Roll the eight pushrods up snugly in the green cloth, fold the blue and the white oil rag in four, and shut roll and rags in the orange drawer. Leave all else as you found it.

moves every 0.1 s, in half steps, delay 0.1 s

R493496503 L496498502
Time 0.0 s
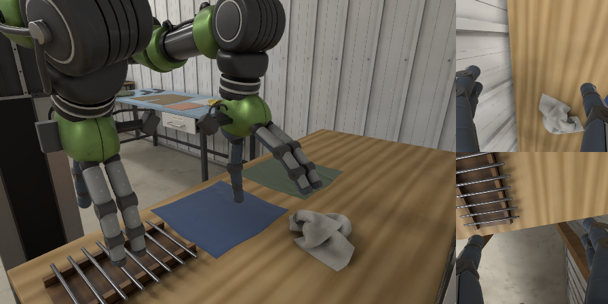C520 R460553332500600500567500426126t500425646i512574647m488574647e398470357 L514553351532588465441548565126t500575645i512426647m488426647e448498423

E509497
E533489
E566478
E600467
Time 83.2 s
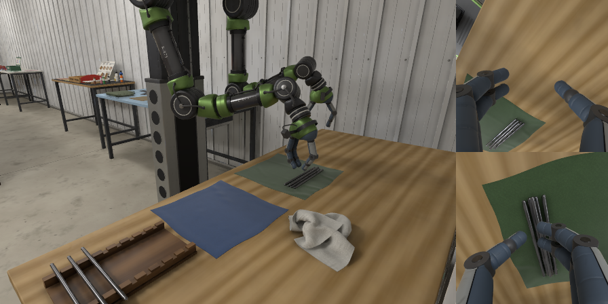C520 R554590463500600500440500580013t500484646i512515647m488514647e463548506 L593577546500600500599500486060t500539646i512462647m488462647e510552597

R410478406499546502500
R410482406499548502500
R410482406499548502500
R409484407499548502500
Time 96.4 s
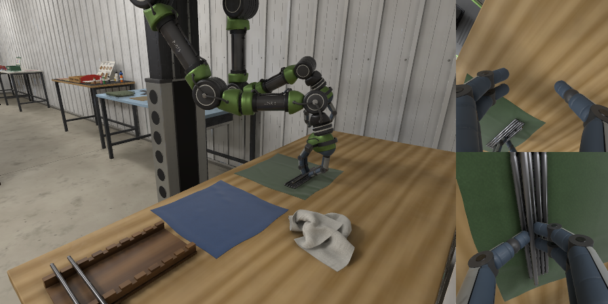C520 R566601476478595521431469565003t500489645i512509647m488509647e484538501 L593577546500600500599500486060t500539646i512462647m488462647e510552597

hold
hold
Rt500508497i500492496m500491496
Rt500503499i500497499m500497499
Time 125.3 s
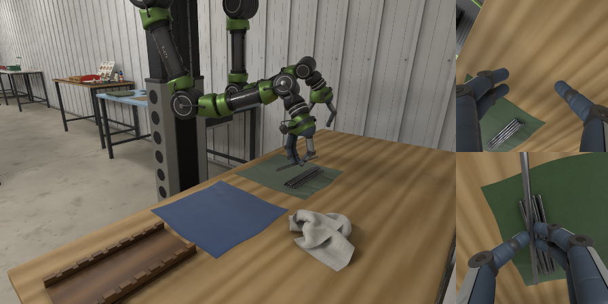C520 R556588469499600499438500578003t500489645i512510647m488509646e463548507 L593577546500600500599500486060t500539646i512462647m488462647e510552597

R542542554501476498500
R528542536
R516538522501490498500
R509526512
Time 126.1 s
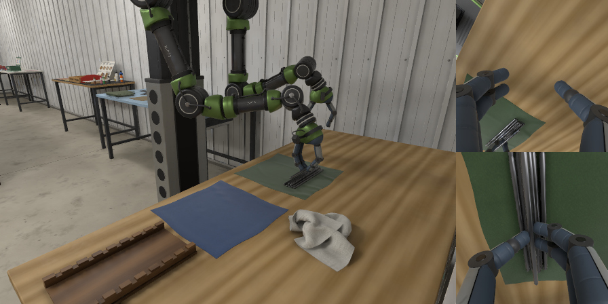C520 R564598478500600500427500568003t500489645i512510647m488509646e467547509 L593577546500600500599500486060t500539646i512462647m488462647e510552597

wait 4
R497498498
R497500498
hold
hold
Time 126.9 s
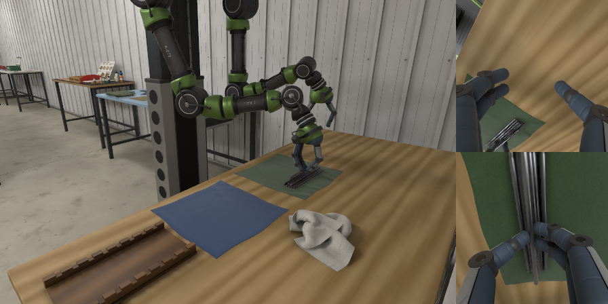C520 R564598478500600500427500568003t500489645i512510647m488509646e467547509 L593577546500600500599500486060t500539646i512462647m488462647e510552597

R497498500
Rt500511495i500489495
hold
hold
R498498499502500504500
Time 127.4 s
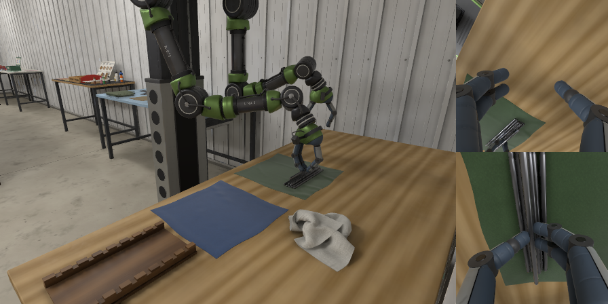C520 R564598478500600500427500568003t500489645i512509646m488509646e467547509 L593577546500600500599500486060t500539646i512462647m488462647e510552597

R501500496507500508500
R505502494514500515500
R507504490519500522500
R508504489524500525500
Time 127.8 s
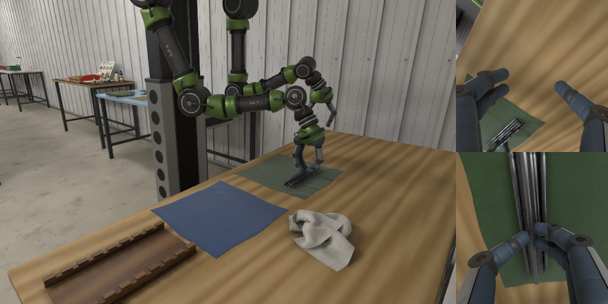C520 R565599477495600504427493568003t500489645i512509646m488509646e469546508 L593577546500600500599500486060t500539646i512462647m488462647e510552597

R510504487525500526500
R508506489523500522500
R504508491518500519500
R501508496
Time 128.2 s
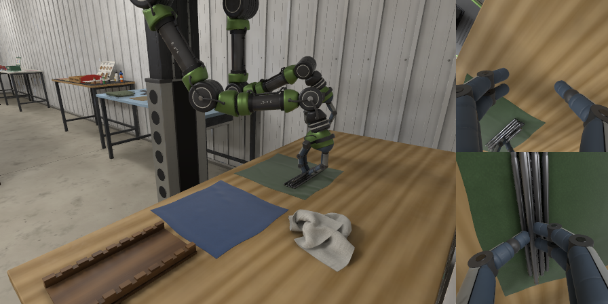C520 R566600475481597517429474566003t500489645i512509646m488509646e480541503 L593577546500600500599500486060t500539646i512462647m488462647e510552597

R498508499505500506500
hold
hold
hold
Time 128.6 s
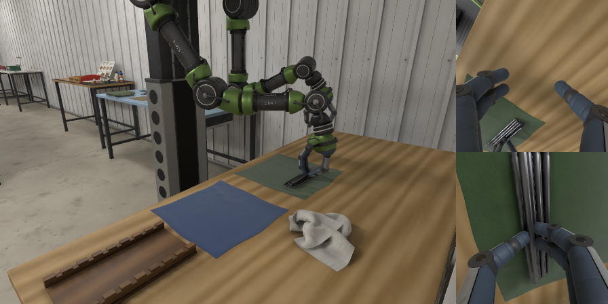C520 R566601475477595521431469565003t500489645i512509646m488509646e484538501 L593577546500600500599500486060t500539646i512462647m488462647e510552597

R498498499
hold
hold
hold
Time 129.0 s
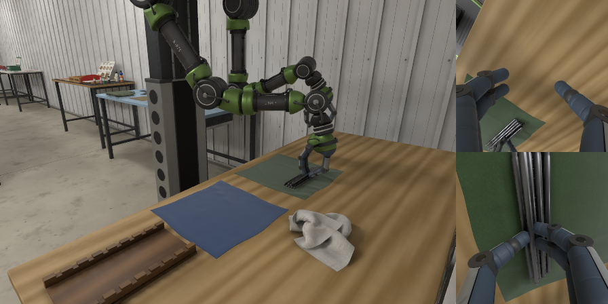C520 R566601475477595521431469565003t500489645i512509646m488509646e484538501 L593577546500600500599500486060t500539646i512462647m488462647e510552597

hold
hold
Rt500507497i500493497m500493497
Rt500502499i500498499m500498499
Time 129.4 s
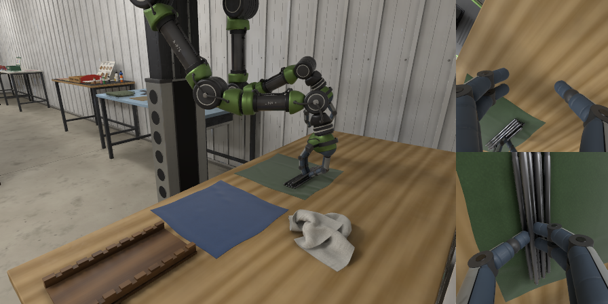C520 R566601475477595521431469565003t500489645i512509646m488509646e484538501 L593577546500600500599500486060t500539646i512462647m488462647e510552597

Rt500499500i500501500m500501500
Rt500498500i500503500m500503500
Rt500497500i500503500m500503500
hold
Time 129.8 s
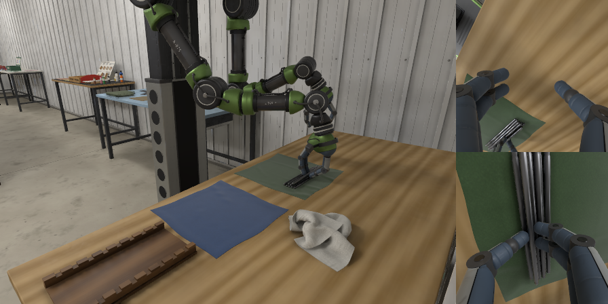C520 R566601475477595521431469565007t500487645i512511647m488511647e484538501 L593577546500600500599500486060t500539646i512462647m488462647e510552597

Rt500499500i500502500m500503500
Rt500499500m500502500
Ri500501500
Ri500501500
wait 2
R497494500t500494500i500506500m500506500 L498500489500504500500t500494500i500506500m500506500
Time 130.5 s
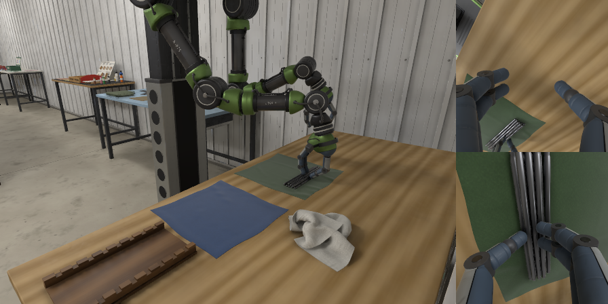C520 R566601475477595521431469565012t500485645i512514647m488514647e484538501 L593577546500600500599500486060t500539646i512462647m488462647e510552597

R497488500t500492500i500507500m500507500 L498500476500508500500t500488500i500512500m500512500
R497480498 L500504453500516500500t500488500i500512500m500512500
R496472495 L500506430502522501500t500488500i500512500m500512500
R496468489500500497500 L499510407502530501500t500491498i500507499m500507499
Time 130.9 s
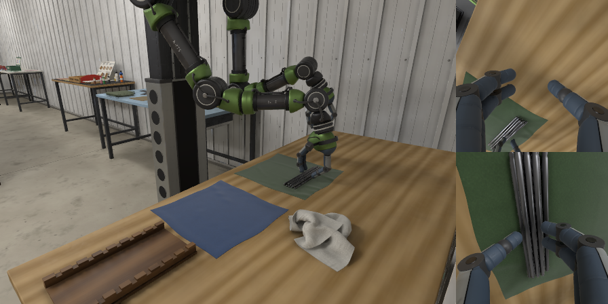C520 R566599475477595521431469565026t500478645i512520647m488520647e484538501 L593578542500600500598500480039t500528646i512472647m488472647e512552596

R492468481496500495500i500501500 L496514392502532501500t500497500i500503500m500503500
R489476472493500492500 L492520384500534503500t500492497i500506498m500506498
R483480462492500491500 L488522382500532503500t500484494i500513496m500513496
R482486457490500490500 L487524380500532503500t500497499i500503499m500503499
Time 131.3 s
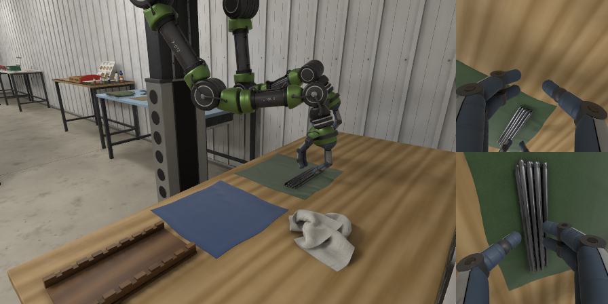C520 R565595471480596519430473566027t500477645i512521647m488521647e482539500 L593581525499600501593502463024t500520644i512479646m488479646e518552590

R482488454488500489500 L484526381499532502500t500506502i500497501m500497501
R483492452488500489500 L484528381499530502500t500510504
R482498454488500489500 L483532382500530503500i500496502m500496502
R485504456490500487500 L484540388500528503500
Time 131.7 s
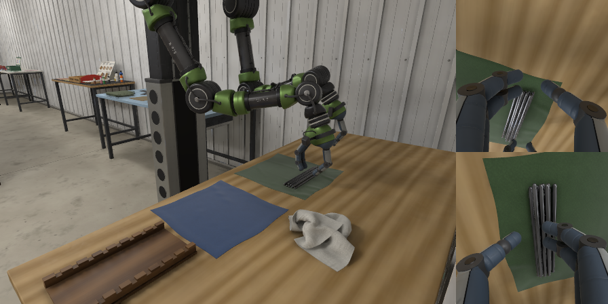C520 R563593464486598513428481567027t500477645i512522647m488521647e478541500 L591585505498600502585503448025t500521645i512479646m488479646e524550581

R485514459490500487500 L483548395500526503500
R489520464490500487500 L482554407500524503500
R493524470490500490500 L483554420500520503500
R494522478492500491500 L486544442499514502500
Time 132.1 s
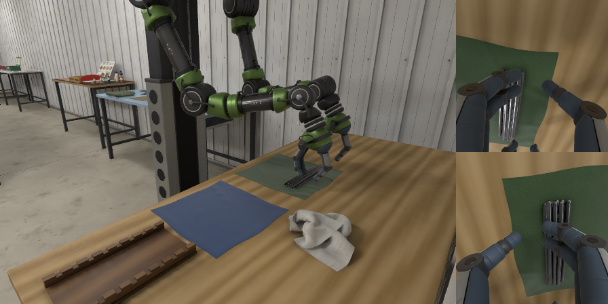C520 R561596457493599507427490568027t500477645i512522647m488521647e474543500 L588593489496600504577505436027t500522645i512478647m488478647e529547571

R497518488 L490532460499510502500
R498510493495500496500 L493518480
hold
L497502498
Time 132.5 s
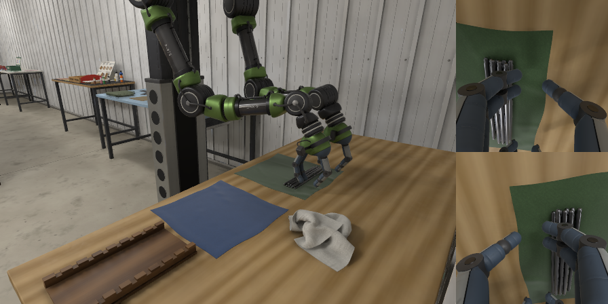C520 R561599454496600504427494568027t500477645i512522647m488521647e472544500 L587599482496600504573506432027t500522645i512479647m488479647e531545565

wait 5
L500498500
hold
hold
hold
R498502503m500499500 L499500502
R498504503502500501500t500503499i500497499m500497499 L498504503
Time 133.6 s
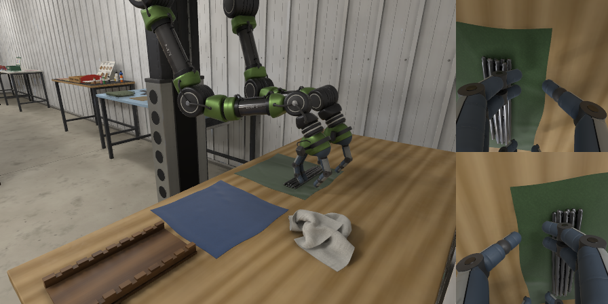C520 R561599454496600503427495568027t500477645i512522647m488521647e471544500 L587599481496600504573506432027t500522645i512479647m488479647e531545565

R496510505503500502500t500502500i500499500m500499500 L496510505502500501500
R498514503505500504500t500504499i500496499m500497499 L496514505503500502500
R498518503t500508498i500493498m500493498 L496516505505500504500
R498518503503500502500t500501500i500499500m500499500 L498516503
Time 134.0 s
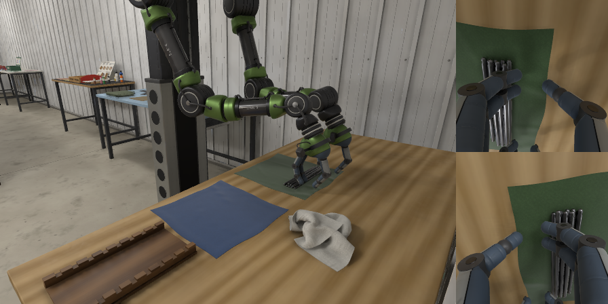C520 R561600455495600505427493568023t500479645i512520646m488520646e472544500 L587600482495600505573507432027t500522645i512479647m488479647e531545565

R498514503t500498501i500502501m500502501 L498516503
R499512502 L499512502
R499508502 L499508502
R499506502 L499506502
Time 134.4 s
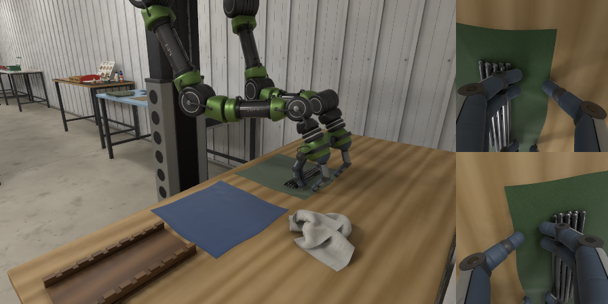C520 R561603455494600506427491568021t500480645i512519646m488519646e472544499 L587603482494600506573509432027t500522645i512479647m488479647e532545564

hold
Rt500498501
hold
Lt500501501
Lt500502501
Rt500497501
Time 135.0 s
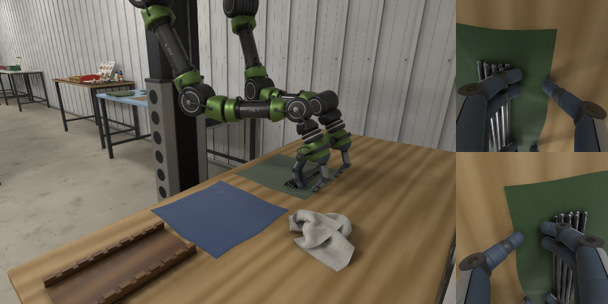C520 R561604455494600506427492568022t500480645i512520647m488520647e473544499 L587603482494600506573508432026t500522645i512479647m488479647e532545564

Rt500503501i500495500m500495500 Lt500496500i500506500m500506500
R496502502 L498504503
R495502504t500504501i500495500m500495500 L495504504t500495500
R494504505t500505500i500495500m500495500 L494502505t500496501i500506500m500506500
R494504505t500505500i500495500m500495500 L492502507t500496501i500506500m500506500
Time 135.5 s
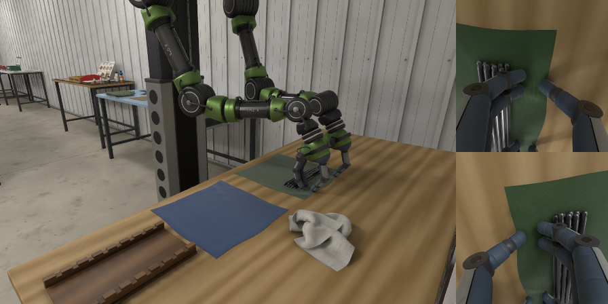C520 R561603455494600506427492568014t500484646i512515647m488515647e472544499 L587604482494600506573508432016t500517645i512484647m488484647e532545564

R494504505t500505500i500495500m500495500 Lt500496501i500506500m500506500
R494502505t500505500i500495500m500494500 L494504505t500495500i500506500m500506500
R494502505t500504500i500495500m500494500 L494504505t500495500i500506500m500506500
R494502505t500504500i500495500m500494500 Lt500495500i500506500m500506500
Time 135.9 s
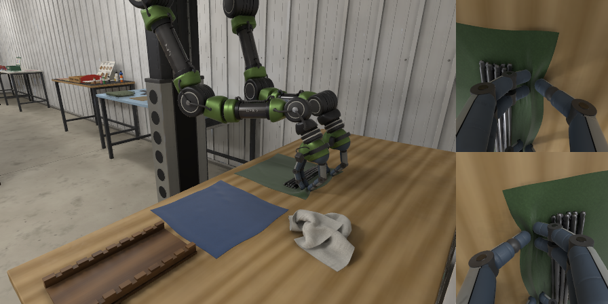C520 R560604456494600506427492568002t500490645i512510647m488509647e472544500 L586604483494600506573508432004t500512646i512490647m488491647e531545565

R494502505t500504501i500494500m500494500 L494502505t500495500i500506499m500506499
Rt500504500i500494499m500494499 L494502505t500495500i500507499m500506499
R494502505t500505500i500494499m500494499 L495502506t500495500m500506499
Rt500502499i500497499m500497499 L495502506t500495500
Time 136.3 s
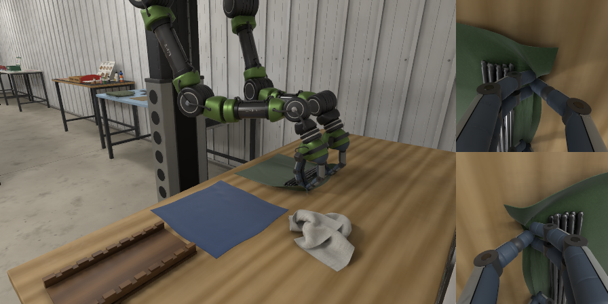C520 R560604456494600506427492568000t500493646i512505647m488505648e471544500 L586604483494600506573508432000t500507646i512496647m488495647e531545565

Rt500506497i500494497m500494497 Lt500496498m500504498
Rt500511495i500491496m500490496 L496504505t500492496i500507497m500508497
Rt500513494i500489495m500489495 Lt500488494i500510495m500511495
Rm500489495 Lt500487494i500511495m500512495
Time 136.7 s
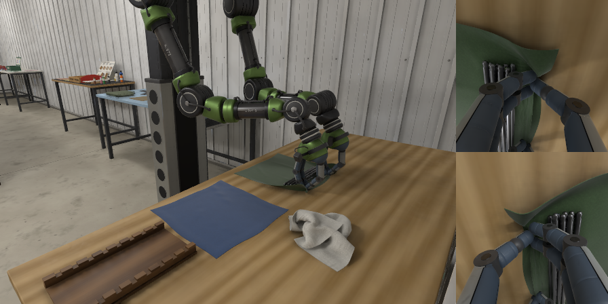C520 R559604456494600506427491568000t500494646i512505647m488504648e471544500 L585604483494600506573508432000t500506646i512497647m488495648e531545566

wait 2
L498500503
R496498502
R496496502 L498496503500500500500
R496492502497500498500 L498492503497500498500
R495488504492500494500 L496488505493500492500
R494484505488500489500 L494484505488500489500
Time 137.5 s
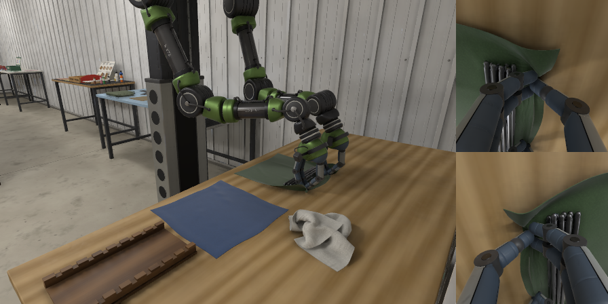C520 R559603457494600506427492568000t500494646i512505647m488504648e471545501 L585603483494600506573508432000t500506646i512498647m488497647e530546566

R492482507486500485500 L492482507486500485500
R492484507485500484500 L491484508485500484500
R494486505486500485500 L492486507486500485500
R495490504488500489500 L495490504488500489500
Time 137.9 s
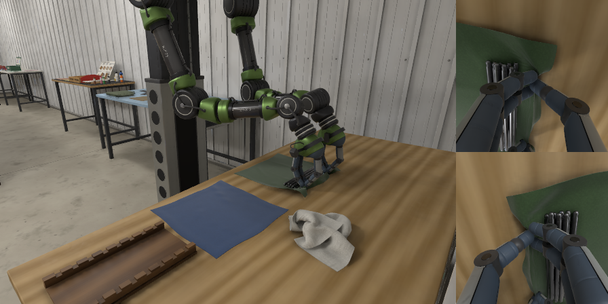C520 R559601457501600499427501568000t500494646i512505647m488504648e465547503 L585601484501600499573498432000t500506646i512498647m488497647e527548571

hold
hold
L499498502
hold
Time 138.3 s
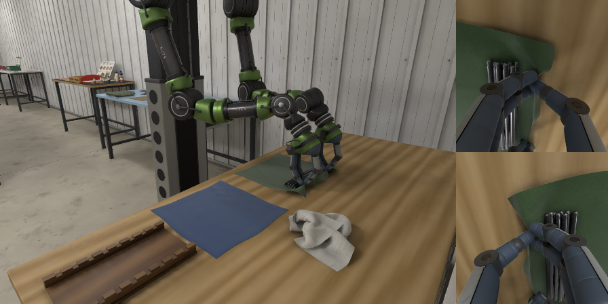C520 R558600457506600494427508568000t500494646i512505647m488504648e462548505 L584600484506600494573492432000t500506646i512498647m488497648e525549574

hold
R495496504498500496500 L496496505498500496500
R494494505495500494500 L494494505495500494500
R490490510490500487500 L490490510491500488500
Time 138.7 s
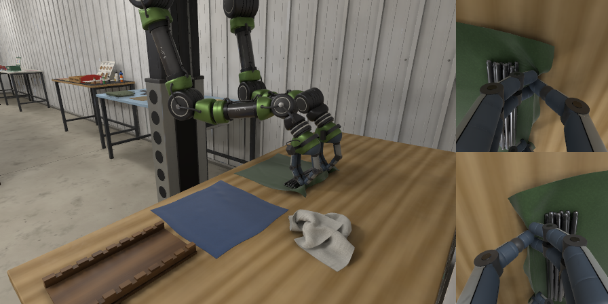C520 R558600457506600494427509568000t500494646i512505647m488504648e462548505 L584600484506600494573491432000t500506646i512498647m488497648e524549575

R489486512486500485500 L486488512486500485500
R485486514483500482500 L484486515483500482500
R482486514482500481500 L482486517482500481500
R481490516482500481500 L481490518482500481500
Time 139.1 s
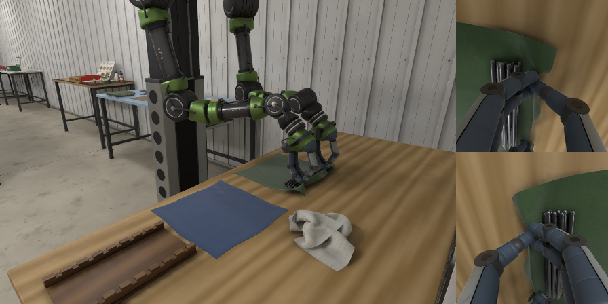C520 R557598459512599489428517567000t500494646i512505647m488504648e456550508 L583598486512599489572483432000t500505646i512499647m488496648e521551580

R481492518482500481500 L481494518482500481500
R481496518482500481500 L481496518484500481500
R481496518483500482500 L480496517483500482500
R482498517486500485500 L482496517486500485500
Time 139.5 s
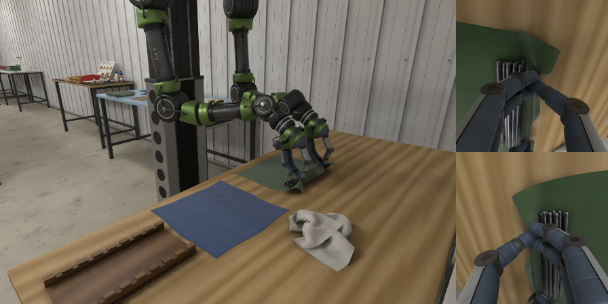C520 R554597461524595478431533565000t500494646i512505647m488504648e447552512 L580597488524595478569468435000t500505646i512499647m488496648e516552589

R486498512491500488500 L485498514488500489500
R491498508493500492500
hold
R497498500498500499500
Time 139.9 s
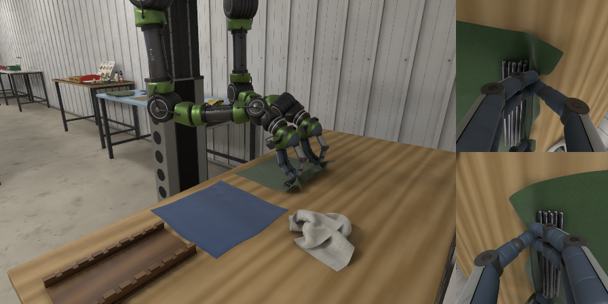C520 R552597463530591472434541562000t500494646i512505647m488504648e441552514 L578596490530591472566459438000t500505646i512499647m488496648e513552595

R497500500
hold
hold
hold
